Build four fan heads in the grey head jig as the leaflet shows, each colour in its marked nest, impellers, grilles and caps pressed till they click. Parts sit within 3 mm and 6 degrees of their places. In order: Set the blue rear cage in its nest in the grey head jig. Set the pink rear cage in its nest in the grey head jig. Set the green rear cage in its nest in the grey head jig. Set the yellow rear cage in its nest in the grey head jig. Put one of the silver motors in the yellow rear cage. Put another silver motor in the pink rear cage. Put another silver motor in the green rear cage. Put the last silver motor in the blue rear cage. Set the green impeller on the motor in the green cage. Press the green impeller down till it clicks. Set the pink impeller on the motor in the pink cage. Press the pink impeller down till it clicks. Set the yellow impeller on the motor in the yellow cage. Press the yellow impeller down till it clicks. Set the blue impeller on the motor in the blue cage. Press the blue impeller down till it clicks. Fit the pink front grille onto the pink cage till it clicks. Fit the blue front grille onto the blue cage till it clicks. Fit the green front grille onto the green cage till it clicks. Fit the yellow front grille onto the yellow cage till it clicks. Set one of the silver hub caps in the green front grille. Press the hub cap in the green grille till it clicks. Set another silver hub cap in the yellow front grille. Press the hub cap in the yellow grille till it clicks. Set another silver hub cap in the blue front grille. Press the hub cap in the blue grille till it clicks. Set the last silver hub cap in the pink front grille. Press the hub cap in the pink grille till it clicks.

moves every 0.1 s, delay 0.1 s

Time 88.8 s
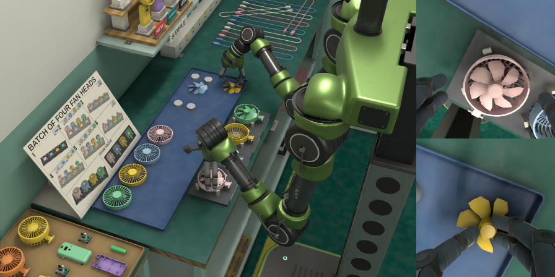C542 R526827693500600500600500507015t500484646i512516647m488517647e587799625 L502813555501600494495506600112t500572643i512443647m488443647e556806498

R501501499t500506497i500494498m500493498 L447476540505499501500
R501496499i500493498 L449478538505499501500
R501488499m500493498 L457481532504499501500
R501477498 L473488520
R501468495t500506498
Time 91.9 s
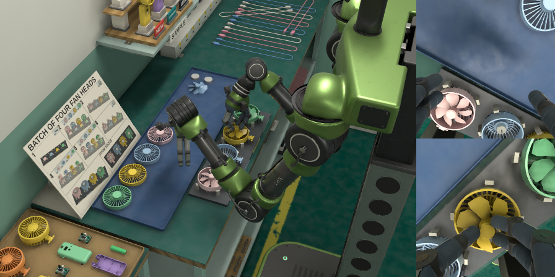C542 R527816613500600500585500553013t500485645i512515647m488515646e608807592 L482804570500600499493501600103t500561645i512441647m488441647e538799511

hold
hold
hold
R500503501
hold
R500503502
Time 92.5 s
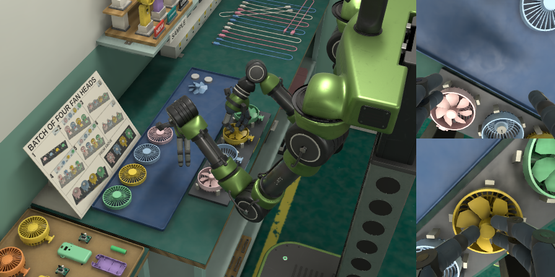C542 R527817613500600500585500553013t500485645i512515646m488515646e609807592 L482804570500600499493501600103t500561645i512441647m488441647e538799511

hold
hold
hold
R501499499
R501499498
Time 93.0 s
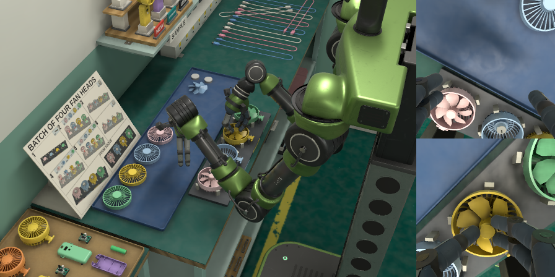C542 R527818613500600500585500553013t500485645i512515647m488515646e609807592 L482804570500600499493501600103t500561645i512441647m488441647e538800511

hold
hold
hold
R501501499t500505499i500496499m500496499
R501503499t500502500i500499500m500499500
Rt500499500i500501500m500501500
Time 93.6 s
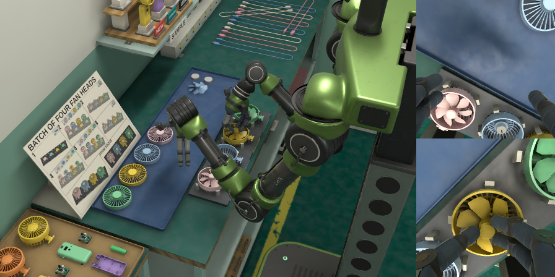C542 R527818613500600500585500553013t500484646i512515647m488515647e609807591 L482804570500600499493501600103t500561645i512441647m488441647e538799511

Rt500498500i500502500m500502500
Rt500497500i500503500m500503500
R501498500t500496500i500504500m500504500
R501493500t500494500i500505500m500505500
R502488500t500494500
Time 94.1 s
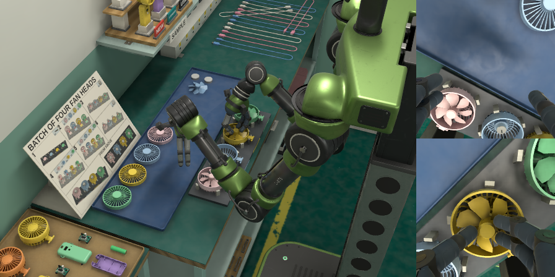C542 R527818613500600500585500553023t500480646i512519647m488520647e609807591 L482804570500600499493501600103t500561645i512441647m488441647e538799511

R505487502501500498500t500497500
R509488504502500496500
R512494506503500495500
R513500506503500495500
R511508505502500496500
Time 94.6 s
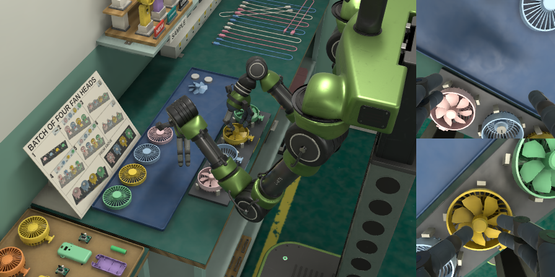C542 R530815615504600502585496553028t500476646i512522647m488522647e607807592 L482804570500600499493501600103t500561645i512441647m488441647e538799511

R508513503
R504516501
R503518501
R503518501
hold
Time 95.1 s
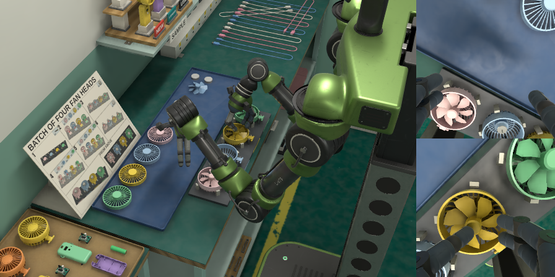C542 R531817615503600503585496553026t500478644i512522647m488522647e609807591 L482804570500600500493500600103t500561645i512441647m488441647e538799511

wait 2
Rt500497503
hold
R504513501t500498503i500499500m500499500
R503508500t500500501i500495499m500496499
R501501500t500507499i500490497m500491497
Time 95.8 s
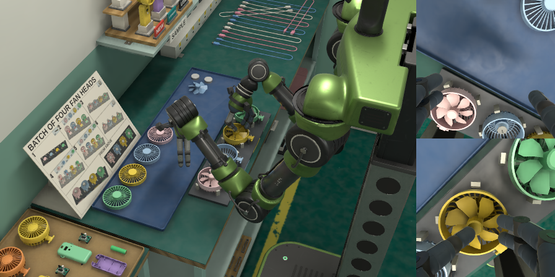C542 R530817615503600502585497553024t500479643i512521647m488521647e609807591 L482804570500600500493500600103t500561645i512441647m488441647e538799511

R498495504t500514496i500486495m500486495
R494490512501501497500t500513496i500490496
R483490533501502499500t500494503i500508502m500507502
R472493554500503500500m500511504
R464499571499504501500
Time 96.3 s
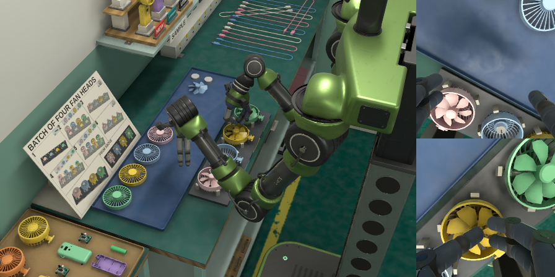C542 R526815623505600503586494551017t500482644i512516645m488516645e601807596 L482804571500600499493501600103t500561645i512441647m488441647e538800511

R460503579499504502500
R459504582500504502500t500499500
R458504583500504503500
R458504583500504503500
R458505583500504503500
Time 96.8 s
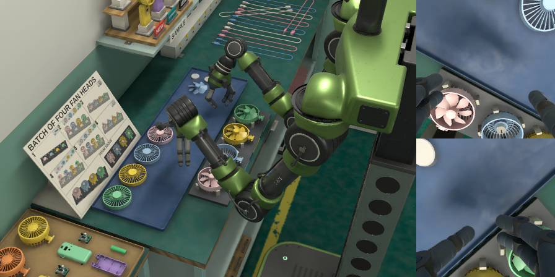C542 R510817654504600501588497547025t500478645i512521646m488520647e582801613 L482804571500600499493501600103t500561645i512441647m488441647e538800511

R458505583500505502500
R459505582500505502500
R464504572
R470503559501503503500
R478501543
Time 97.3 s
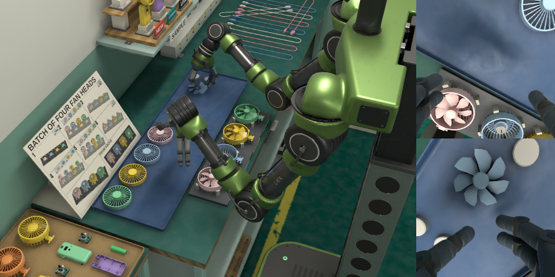C542 R496819681502600499591498542025t500478645i512521646m488521647e570791629 L482804571500600499493501600103t500561645i512441647m488441647e538800511

R484500529501502502500
R491500517
hold
hold
hold
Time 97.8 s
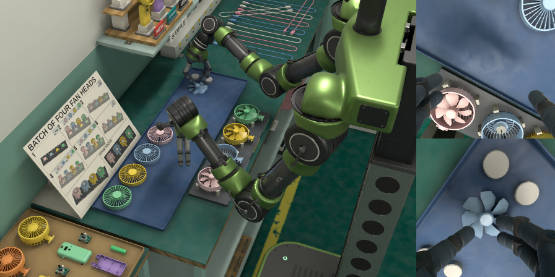C542 R491819692501600499591500540025t500478645i512521646m488521647e565783638 L482804571500600499493501600103t500561645i512441647m488441647e538800511

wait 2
R500509499
R500518499501500501500
R500524498
R500522498
R500514498
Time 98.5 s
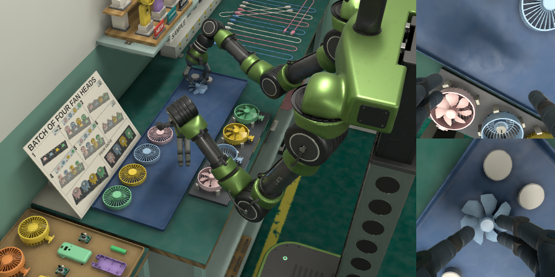C542 R490825692500600500591500540025t500478645i512521646m488521647e566784637 L482804571500600499493501600103t500561645i512441647m488441647e538800511

R500507499
hold
hold
hold
Rt500503500i500497500m500496500
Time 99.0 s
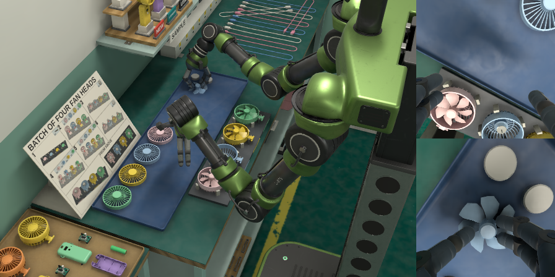C542 R490827692500600500591500540025t500479645i512520646m488521646e566784637 L482804570500600499493501600103t500561645i512441647m488441647e538800511

Rt500504500i500496500
hold
Rt500504500i500496500m500495500
Rt500504500i500496500m500501500
Rt500504500i500496500
Rt500504500i500501500m500501500
Rt500504500
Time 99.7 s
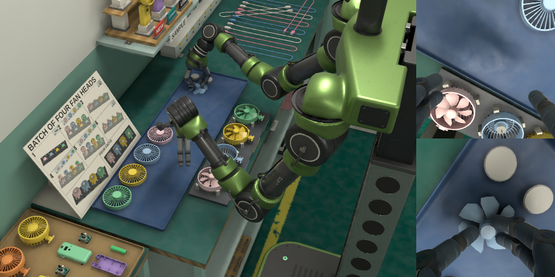C542 R490827692499600500591500540016t500485645i512517647m488519646e566784637 L482804570500600499493501600103t500561645i512441647m488441647e538800511

Rt500502499i500497499m500498499
Rt500504498i500494498m500495499
R502501499i500493498
R502495498
R502488496i500495499
R503483488500498500500
R505480477500497500500t500503499i500496499m500498499
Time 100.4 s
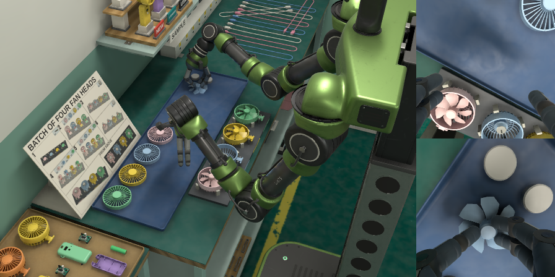C542 R490826691500600500591500540013t500485645i512515646m488517646e566784636 L482804571500600499493501600103t500561645i512441647m488441647e538800511

R510482460500494500500t500502499i500497499m500499499
R514485445500493500500
R517486430500491500500t500503499
R519487419500489499500t500504499i500496499m500498500
R521487412499488499500
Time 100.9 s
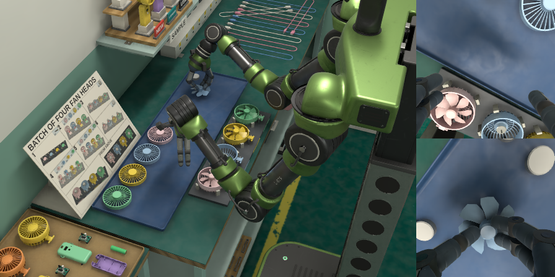C542 R494819674499600501588500548014t500485645i512515646m488517646e571793625 L482804571500600499493501600103t500561645i512441647m488441647e538800511

R522487409499488499500
R523487408499488499500i500495499
R523488408499488499500t500504499m500497499
R523488408499488500500
R522490408499487500500
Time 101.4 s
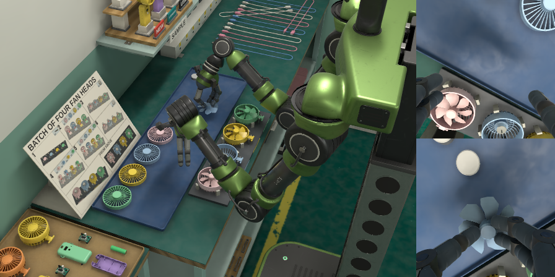C542 R503815639500600501579500561013t500485645i512515647m488517646e581802608 L482804570500600499493501600103t500561645i512441647m488441647e538800511

R522493408499487500500
R522496408499487499500
R523499407499488499500
R522500410499488500500
R520502422499490500500
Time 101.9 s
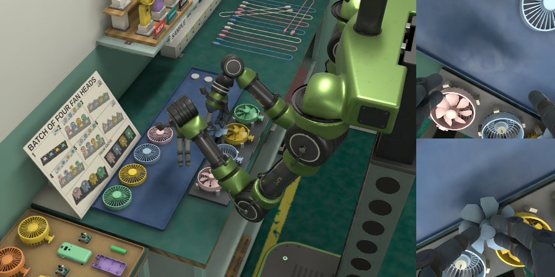C542 R510813608500600501569500573013t500485645i512515647m488517646e590805598 L482804570500600499493501600103t500561645i512441647m488441647e538800511

R515503438499492500500
R510503460
R505502479499497500500
hold
Rt500503499i500496499m500498500
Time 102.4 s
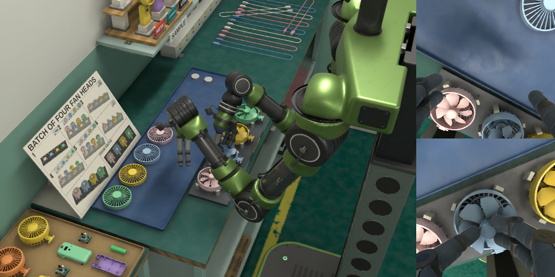C542 R516814585500600500561500579013t500485645i512515647m488517646e598806593 L482804570500600499493501600103t500561645i512441647m488441647e538799511

hold
R501499499
R501500499
R501503499
R500507500501500501500
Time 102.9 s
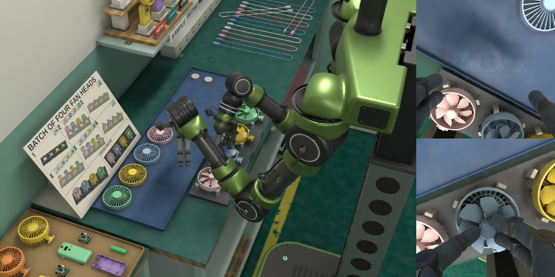C542 R516814585500600500561500579014t500485645i512515647m488517646e598807593 L482804570500600499493501600103t500561645i512441647m488441647e538800511

R500510500
R500511500
R501508499
R501505499
hold
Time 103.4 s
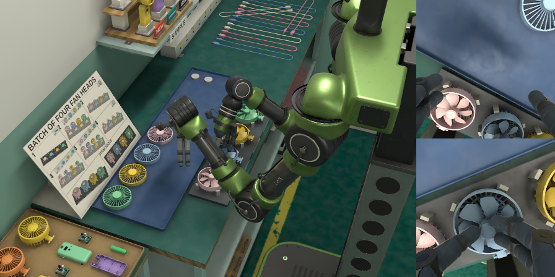C542 R516817585499600501561500579014t500485645i512515647m488517646e600807593 L482804570500600499493501600103t500561645i512441647m488441647e538799511

Rt500504499m500497499
Rt500505499
Ri500495499
Ri500495498m500497499
R501502501
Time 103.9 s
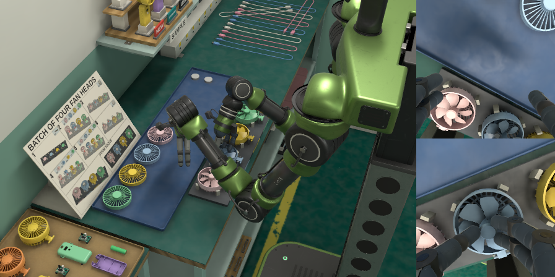C542 R515817584499600501561500579013t500485645i512515647m488517646e600807593 L482804570500600499493501600103t500561645i512441647m488441647e538799511

Rt500505498
R500502502
hold
hold
Rt500503499i500497499m500498499
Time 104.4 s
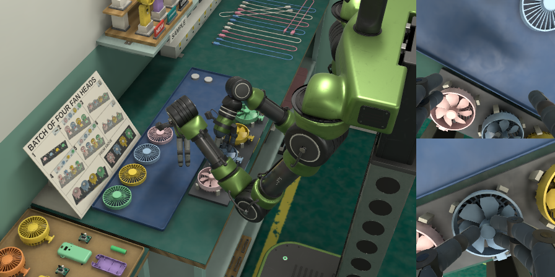C542 R515818585499600501561500579013t500485645i512514646m488516646e600807593 L482804570500600499493501600103t500561645i512441647m488441647e538800511

R501499499
hold
hold
R501501499m500499500
R501503499t500501500i500499500
Rt500499500i500501500m500501500
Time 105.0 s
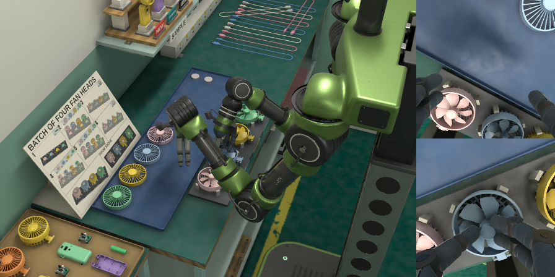C542 R515818585499600501561500579013t500485645i512515646m488517646e600807593 L482804570500600499493501600103t500561645i512441647m488441647e538800511

Rt500498500i500502500m500502500
Rt500497500i500503500m500503500
R501498499t500496500i500504500m500504500
R501493499t500494500i500505500m500504500
R502488500m500502500
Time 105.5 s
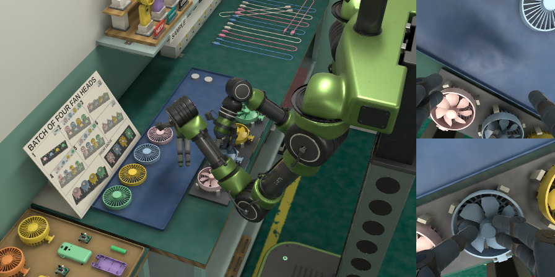C542 R515818585499600501561500579021t500481646i512518646m488520646e600807593 L482804570500600499493501600103t500561645i512441647m488441647e538800511

R504487504502500499500
R507489508503500497500
R510494510504500496500i500501500
R511500511504500495500
R508507508
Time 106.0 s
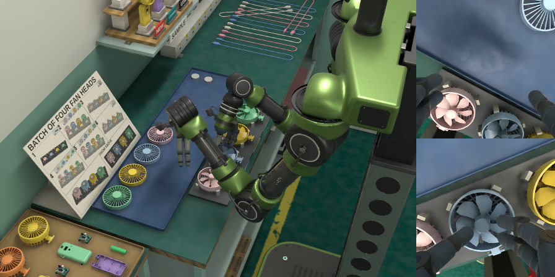C542 R517815587502600504561496579027t500477645i512522647m488522646e598807593 L482804570500600499493501600103t500561645i512441647m488441647e538800511

R506513505
R503515502
R502516501
R502516501
R502515502
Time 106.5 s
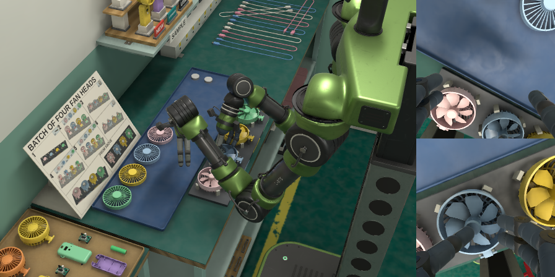C542 R518817588502600505560495579026t500479644i512522647m488522646e600807593 L482804570500600500493500600103t500561645i512441647m488441647e538799511

Rt500497503
hold
Rt500495504
hold
R503512503t500488504i500505500m500506500 L499500502
R502507501t500477504i500514500m500514501 L494503512500498500500
